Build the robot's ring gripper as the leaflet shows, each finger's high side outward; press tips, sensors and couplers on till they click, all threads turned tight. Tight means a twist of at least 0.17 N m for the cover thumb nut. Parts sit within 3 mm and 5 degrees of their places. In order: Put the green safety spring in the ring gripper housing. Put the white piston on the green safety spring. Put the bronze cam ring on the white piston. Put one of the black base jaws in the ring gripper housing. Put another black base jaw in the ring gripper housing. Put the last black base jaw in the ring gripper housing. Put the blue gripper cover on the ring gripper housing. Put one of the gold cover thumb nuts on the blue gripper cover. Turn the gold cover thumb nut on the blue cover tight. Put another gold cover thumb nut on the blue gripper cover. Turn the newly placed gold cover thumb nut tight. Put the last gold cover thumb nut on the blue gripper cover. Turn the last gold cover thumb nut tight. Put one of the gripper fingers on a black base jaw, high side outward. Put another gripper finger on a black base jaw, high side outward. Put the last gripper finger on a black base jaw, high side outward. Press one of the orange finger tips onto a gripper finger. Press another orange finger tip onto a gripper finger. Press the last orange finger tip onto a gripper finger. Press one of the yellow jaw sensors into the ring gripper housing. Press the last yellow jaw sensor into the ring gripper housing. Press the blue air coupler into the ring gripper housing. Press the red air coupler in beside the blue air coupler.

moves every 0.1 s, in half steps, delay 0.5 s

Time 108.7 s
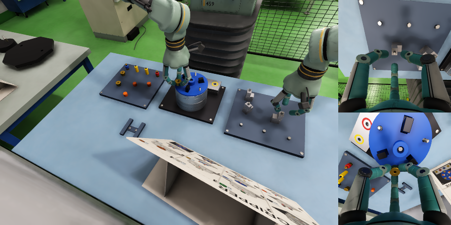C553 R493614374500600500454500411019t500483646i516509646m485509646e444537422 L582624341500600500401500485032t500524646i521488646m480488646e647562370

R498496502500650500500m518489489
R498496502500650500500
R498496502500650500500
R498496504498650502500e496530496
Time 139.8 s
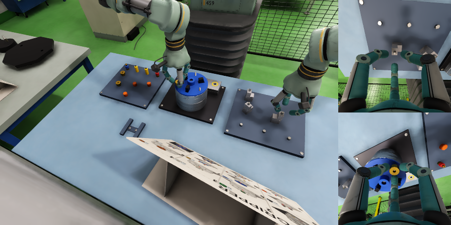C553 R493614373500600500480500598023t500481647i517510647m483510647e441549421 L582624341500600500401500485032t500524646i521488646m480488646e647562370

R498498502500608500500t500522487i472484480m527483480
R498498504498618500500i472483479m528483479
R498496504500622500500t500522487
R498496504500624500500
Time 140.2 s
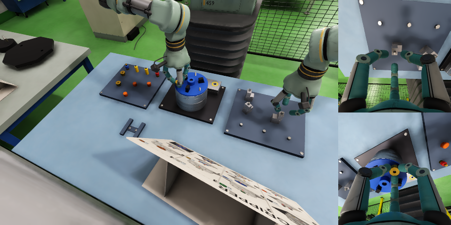C553 R493614373500600500489500599018t500482646i515509645m486509646e441550421 L583624341500600500401500485032t500524646i521488646m480488646e647562370

R498496504500624500500
R498496504500620500500
R498496504498602500500
R498496504500580500500
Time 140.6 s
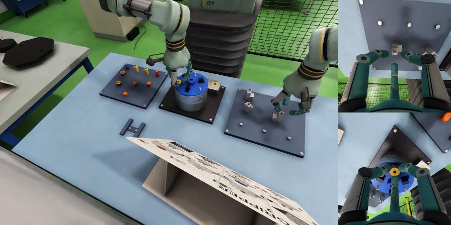C553 R493614373500600500551500586018t500483645i515509645m486509646e441553421 L582624341500600500401500485032t500524646i521488646m480488646e647562370

R498496504500550500500i470487479m525479479
R500496504500528500500
Ri468489479m523476479
hold
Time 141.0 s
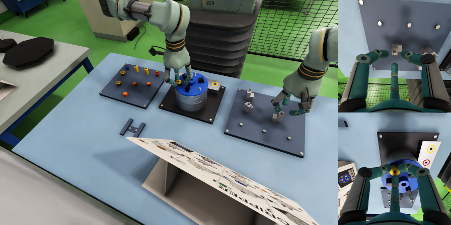C553 R493614373500600500589500546018t500483645i516508645m487510646e440557421 L582624341500600500401500485032t500524646i521488646m480488646e647562370

hold
Ri468490479m523476479
R498496504500508500500
R498496504500546500500
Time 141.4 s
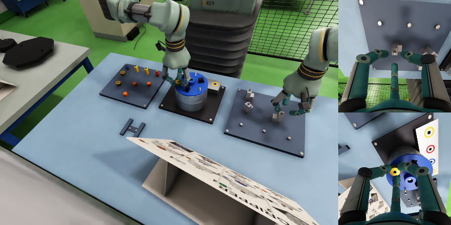C553 R493614373500600500598500519018t500483645i517506645m488512645e440558421 L582624341500600500401500485032t500524646i521488646m480488646e647562370

R498496504500582500500i468491479m523475479e504528496 Le496500496
R498496504500580500500
R498496504500554500500
Ri467492479m522474479
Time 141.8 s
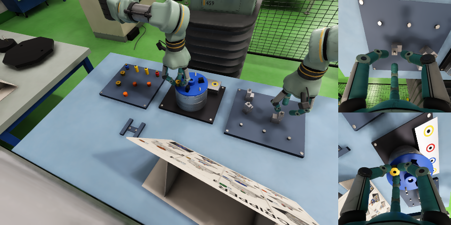C553 R493614373500600500598500518018t500483645i516506645m488512645e440558421 L582624341500600500401500485032t500524646i521488646m480488646e647562370

hold
Rt501522488i466493479m521473479
hold
R500496504500510500500t501522488m521472479
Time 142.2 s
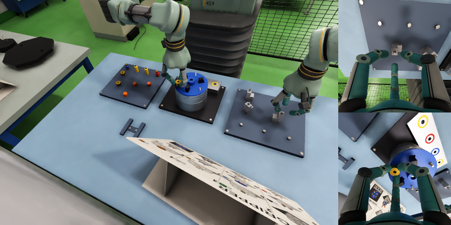C553 R493614373500600500598500482018t500483645i516506645m488512645e441562421 L582624341500600500401500485032t500524646i521488646m480488646e647561370

R500496502500548500500
R498496502500584500500
R498496502498582500500t501522487i466495479m521471478
R498496502498556500500
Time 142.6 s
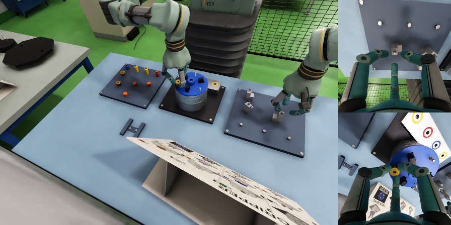C553 R493614373500600500598500479018t500483645i516506645m488512645e441562421 L582624341500600500401500485032t500524646i521488646m480488646e647561370

hold
Rt501523487i466497479m520469478
hold
Rt501523487i465498479m519468477
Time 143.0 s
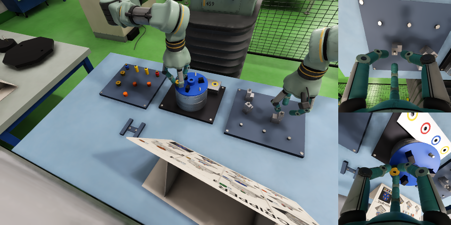C553 R493614373500600500590500456018t500483646i516506645m488512646e441564421 L582624341500600500401500485032t500524646i521488646m480488646e647561370

Rt501518491i472495484m518475483
Rt500506497i491498496m507492496
Rt500499500i500501500m499500500
Rt500498500i501502500m497500500
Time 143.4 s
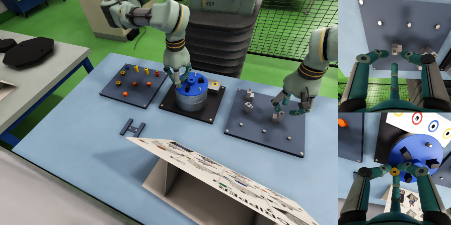C553 R493614373500600500581500442018t500483646i516506645m488512646e441565421 L582624341500600500401500485032t500524646i521488646m480488646e647561370

Rt500497500i501503500m496500500
R500498504t500497500i501503500m496500500
hold
Rt500499500
R498496504i501501500m498500500
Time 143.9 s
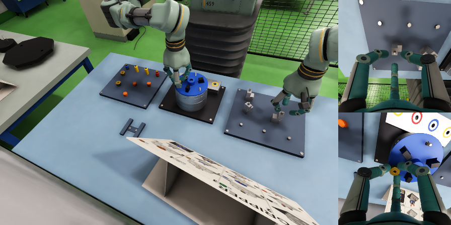C553 R493614373500600500581500441023t500480646i519506646m486514646e441565421 L582624341500600500401500485032t500524646i521488646m480488646e647561370

R494486508500496500500t500499500i501502500m497499500
R485476515500492500500t500498501i501503501m497499501
R463480529500480500500m497499501
R438490546500468500500i501502500
R418502561500456500500
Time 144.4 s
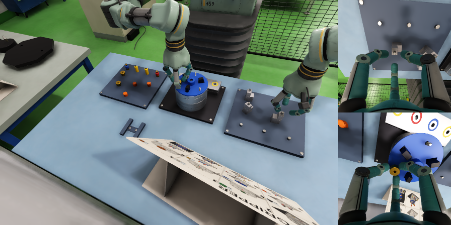C553 R493614373500600500581500441028t500478646i520508646m483514646e441565421 L582624341500600500401500485032t500524646i521488646m480488646e647561370

R407508570500450500500i500501500
R405512574502448500500
R403512574502448500500
R405512572502448500500
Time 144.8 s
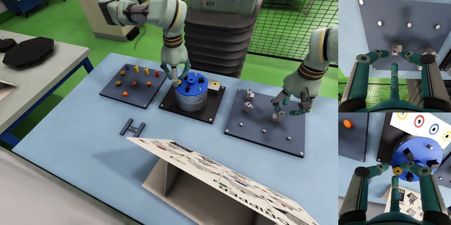C553 R487612378500600500587500450032t500476647i521511646m480513647e437563424 L583624341499600500401499485032t500524646i521488646m480488646e647561370

R403512572500446500500
R405512572500446500500
R403512574500446500500
R403512574500446500500
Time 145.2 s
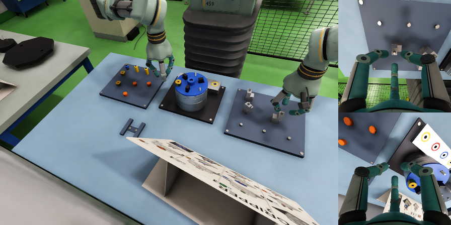C553 R474614387500600500596500472032t500476647i521512647m479512647e425562437 L582623341500600500401500485032t500524646i521488646m480488646e647561370

R403512574500448500500
R405512574500448500500
R405512572500448500500
R405512574500446500500
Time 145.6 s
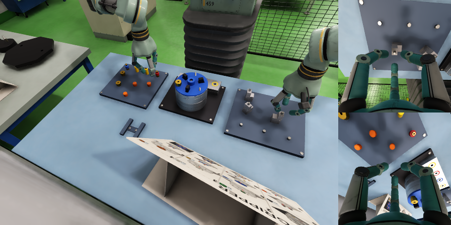C553 R457616399500600500600500504032t500476647i521512647m479512647e416561453 L582624341500600500401500485032t500524646i521488646m480488646e647561370

R405512572500446500500
R407512572500448500500
R413514567500450500500
R424516557500458502500
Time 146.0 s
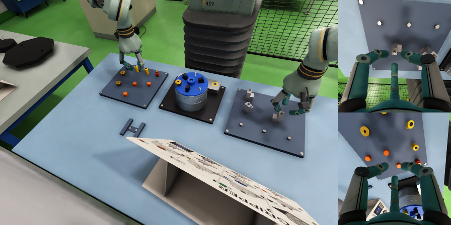C553 R444618408500600500596500528032t500476647i521512647m479512647e410560470 L582623341500600500401500485032t500524646i521488646m480488646e647561370

R442520544500466502500
R463516529500478502500
hold
hold
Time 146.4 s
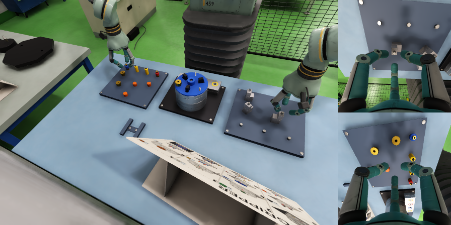C553 R428621420501600500583500556032t500476647i521512647m479512647e408560487 L582623341500600500401500485032t500524646i521488646m480488646e647561370

hold
hold
hold
hold
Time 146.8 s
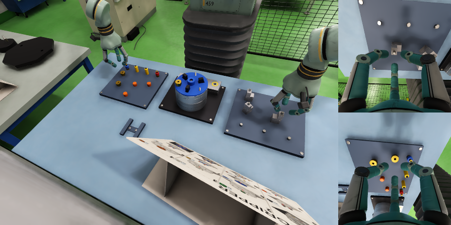C553 R422623424500600500576500566032t500476647i521512647m479512647e407560494 L582623341500600500401500485032t500524646i521488646m480488646e647561370

hold
R504496500
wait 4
R500516502500498500500t500499500i501501500m499500500
R500538502
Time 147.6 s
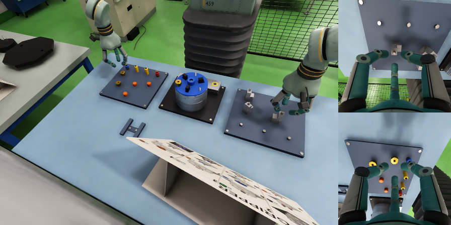C553 R422623424500600500575500566032t500476647i521512647m479512647e407560494 L582623341500600500401500485032t500524646i521488646m480488646e647561370

R500560502m499500500
R502572502500498500500
R502568502
R502556502
R502534502
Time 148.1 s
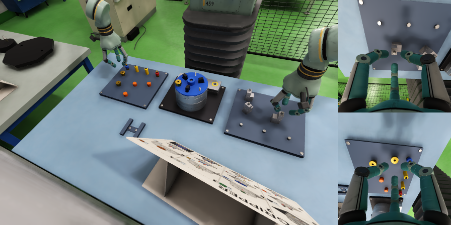C553 R422624424500600500575500566033t500475647i521513647m479512647e407561494 L582623341500600500401500485032t500524646i521488646m480488646e647561370

R500518502500500500500
hold
R500500502
hold
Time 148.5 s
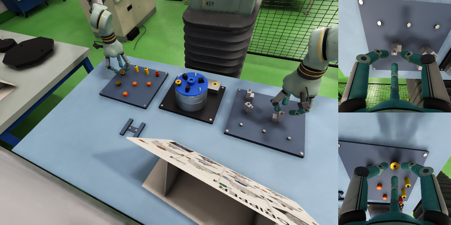C553 R422635424500600500574500567034t500475647i522513647m478512647e407565493 L582623341500600500401500485032t500524646i521488646m480488646e647561370

hold
Rt500506500i496497500m505497500
hold
Rt500505500i496497500m505497500
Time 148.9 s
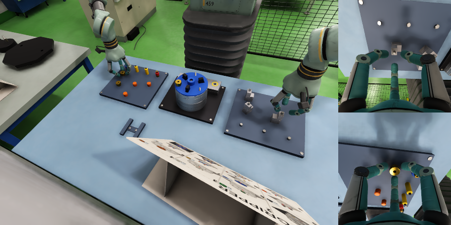C553 R421639424500600500574500567034t500475647i522513647m478512647e408566492 L582623341500600500401500485032t500524646i521488646m480488646e647561370

Rt500502499i498499499m503498499
Rt500507497i492496497m508495496
Rt500509497i490495496m510494495
Rt500507497i492496496m508495496
Rt500507497i492495496m509495496
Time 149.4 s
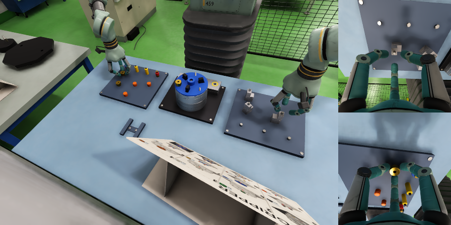C553 R421639424500600500574500567024t500481647i518510647m483510647e408566492 L582623341500600500401500485032t500524646i521488646m480488646e647561370

R504492500500498500500t500506497i493495496m508496496
R508480498500496500500t500505498i494496498m507496497
R520472493500486500500
R536470487500474500500i494496497
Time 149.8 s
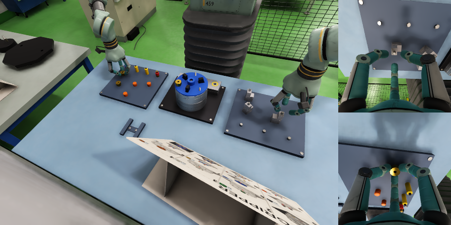C553 R421639424500600500574500567020t500482646i516510646m484509646e407566492 L582623341500600500401500485032t500524646i521488646m480488646e647561370

R551470480500462500500i494496497m506496497e499484466
R561472476500454500500t500504498i495496497e500484456
R565472473500450500500e502484448 Le496506498
R567474473500448500500i496497498m505497498e504486444
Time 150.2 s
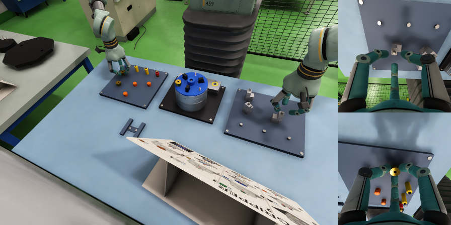C553 R422637424500600500573500569021t500482646i516510646m484509646e407565492 L582623341500600500401500485032t500524646i521488646m480488646e647561370

R567474473500448500500t500505498i495497497m506497497
R569474473500446500500t500506498i493496497m507496497
R569472473500446498500
R569472473500446498500t500507497i492496496m508495496
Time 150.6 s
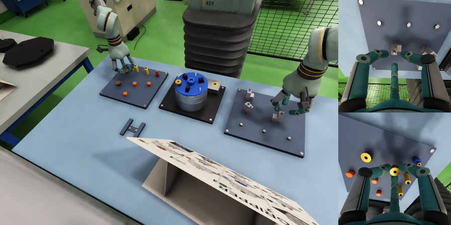C553 R430633420500600500556500583021t500482646i517509646m484509646e408563486 L582623341500600500401500485032t500524646i521488646m480488646e647561370

R567472473500448498500
R567472473500448500500t500506498i493496497m507496497
R567474473498448500500
R569474471498448500500
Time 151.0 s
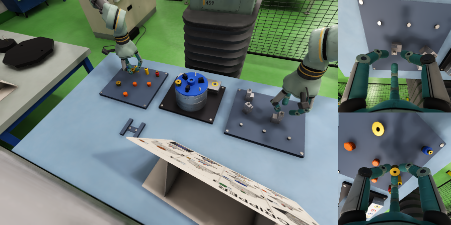C553 R441629416500600500531500595021t500482646i517509646m484509646e408561478 L582623341500600500401500485032t500524646i521488646m480488646e647562370

R569474471498446500500t500505497i495496497m506496497
R569472473500446500500t500504498i495496498m505496498
R567472473500446500500i496497498m505497498
R567472473500448498500t500505498i495496497m506496497
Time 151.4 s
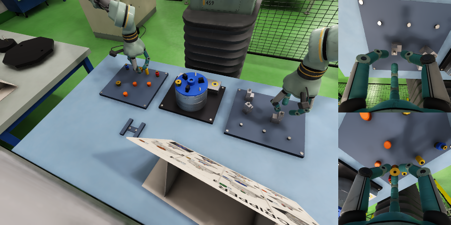C553 R452625411500600500499500600020t500482647i516510646m484509646e410559468 L582624341500600500401500485032t500524646i521488646m480488646e647562370

R567474473500448498500i494496497
R567474473500448498500
R567474473500448500500t500506498m507496497
R567472473500448500500i493496497
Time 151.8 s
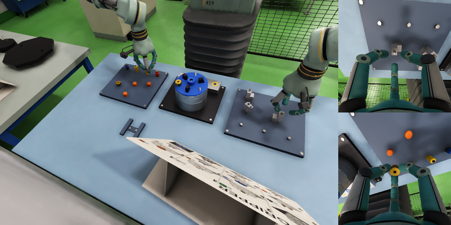C553 R462622407500600500474500597021t500482646i517509646m484509646e414556458 L582624341500600500401500485032t500524646i521488646m480488646e647562370

R567472473500448500500
R567472473498446500500
R567474473498446500500i494496497m506496497
R567474473498446500500t500505498i495497498
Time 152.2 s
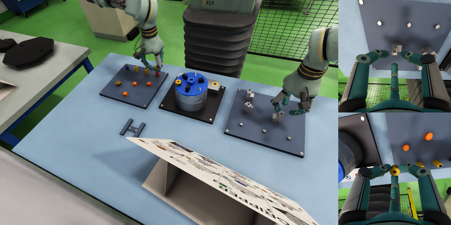C553 R472618402500600500449500586021t500482646i517509646m484509646e419552448 L582624341500600500401500485032t500524646i521488646m480488646e647562370

R567474473500448498500m505496498
R567472473500448498500t500504498
R565474473500448498500i496497498m505497498
R567474473500448500500m505497498
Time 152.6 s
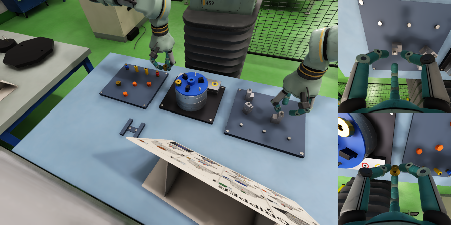C553 R482614398500600500426500568020t500482647i516509646m484509646e425548439 L582624341500600500401500485032t500524646i521488646m480488646e647562370

R565474473498448500500
R567472473498446500500i495497498
R565476475500448500500
R563482476500450500500
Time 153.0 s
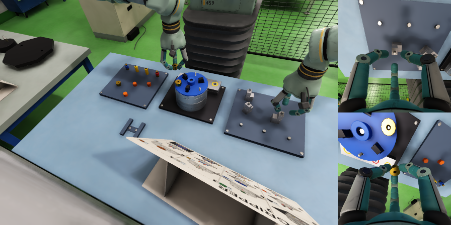C553 R493610393501600500410500545021t500482646i517510646m484509647e433544430 L582624341500600500401500485032t500524646i521488646m480488646e647562370

R551496480500458500500
R536516487498472498500
R520524495500484498500
R508520500
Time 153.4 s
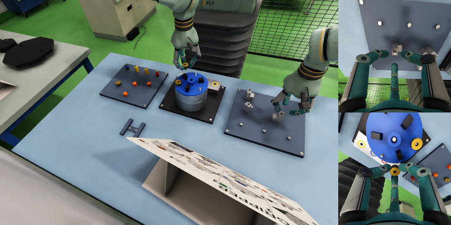C553 R503607389500600500402500518021t500482646i517510646m484509647e442540423 L582624341500600500401500485032t500524646i521488646m480488646e647562370

hold
hold
hold
hold
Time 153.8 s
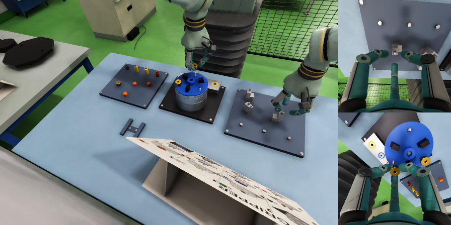C553 R510608386500600500400500499021t500482646i517510646m484509647e448540418 L583624341500600500401500485032t500524646i521488646m480488646e647562370

hold
R498498504
R496498504
hold
R496498504
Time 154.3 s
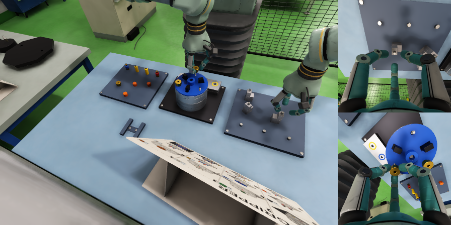C553 R511609386501600500400501498021t500482646i517510646m484509647e448541418 L582624341500600500401500485032t500524646i521488646m480488646e647562370

hold
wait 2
R500502506
R500504506500502500500
R500508506500510500500i495496498m506496497
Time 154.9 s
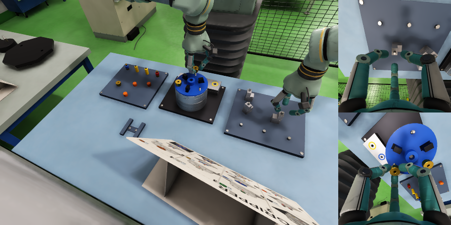C553 R510609386501600500400501498021t500482646i517510646m484509647e448541418 L582624341500600500401500485032t500524646i521488646m480488646e647562370

R500510504500522500500
R500510504500534500500
R500508504500542500500
R500510504500546500500
R498514502500546500500
R498512504500534500500
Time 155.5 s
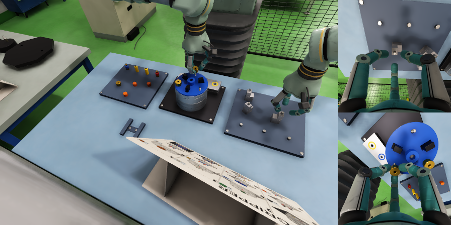C553 R510611386501600501400501501021t500482646i517509646m484509646e448542418 L582624341500600500401500485032t500524646i521488646m480488646e647562370

hold
hold
Rt500506498i493497497
Rt500507497i491497496m507495496
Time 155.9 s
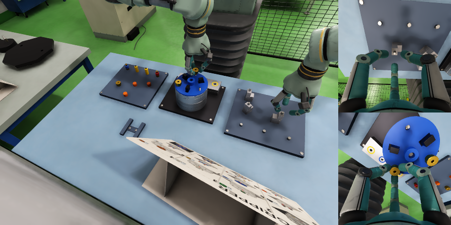C553 R510612386501600501402501522021t500482646i517509646m484509646e447545417 L582624341500600500401500485032t500524646i521488646m480488646e647562370

Rt500508497i490496496m508494496
R498500502500502500500t500510496i488495495m510493495
R498500502500516500500t500515493i482491490m516489490
R498500500500536500500t500515492i481491489m517488489
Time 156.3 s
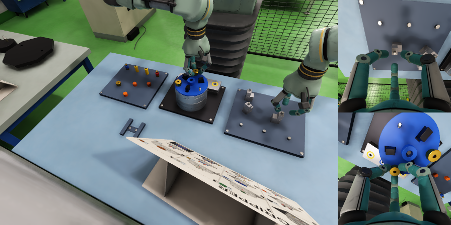C553 R510614386501600500406501533021t500482646i517508646m485509646e447546417 L582624341500600500401500485032t500524646i521488646m480488646e647562370

R498500500500572500500t500515492
R498500502500606500500
R498500502500632500500
R498500502500644502500
R498500502502650500500
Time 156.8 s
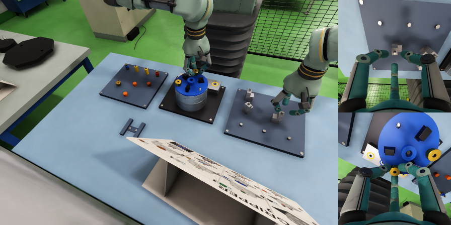C553 R510614386501600500408501540019t500483646i516508645m485509646e447547417 L582624341500600500401500485032t500524646i521488646m480488646e647562370

R498500502502652500500
R498500502500652500500
R498498502500652502500
R498498502502652502500
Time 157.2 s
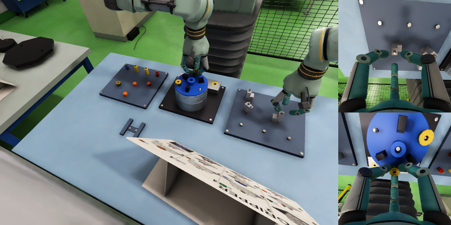C553 R510614386501600500447501585019t500483646i515508645m485509646e447550417 L582624341500600500401500485032t500524646i521488646m480488646e647562370

R498498502502652502500e506548496 Le496502498
R498498502502652500500
R498498502500652500500
R498498502500652500500
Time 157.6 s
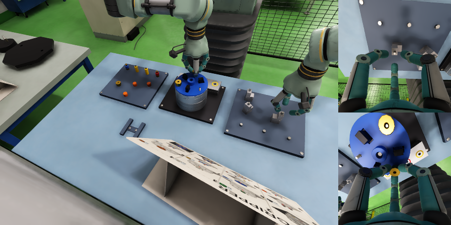C553 R510614386501600500525500597019t500483646i515509645m485509646e446556417 L582624341500600500401500485032t500524646i521488646m480488646e647562370

R500498502500652500500
R500498502502652500500
R500498502502646500500
R500498502502622500500
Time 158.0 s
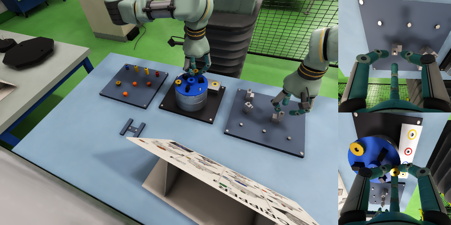C553 R510614386501600500592499540019t500483645i516509645m485509646e447563416 L582624341500600500401500485032t500524646i521488646m480488646e647562370

R500498502500592502500
R500498502500556500500
hold
R498498502500512500500t500513494i483492491m515489491
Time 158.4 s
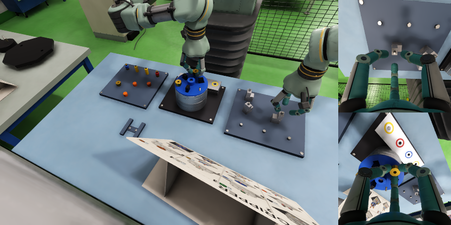C553 R510614386501600500596499472019t500483646i516509645m485509646e448570416 L582624341500600500401500485032t500524646i521488646m480488646e647562370

Rt500515493i482491490m517488490
Rt500512495i484493492m514490492
Rt500510496i487494494m511491494
Rt500508497i490496496m508493496
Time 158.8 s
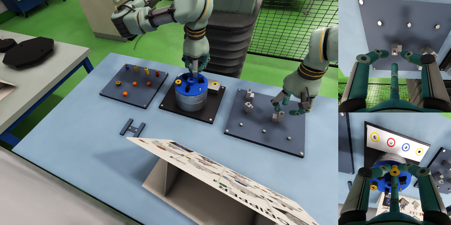C553 R510614386501600500577500436019t500483646i516508645m485509645e449573416 L582624341500600500401500485032t500524646i521488646m480488646e647562370

R498494502t500503499i496498499m503498499
R498490502t500500499i501500500m500501500
R500488502t500498500i501501500m499501500
R500486504500498500500t500497499i502501499m497501499
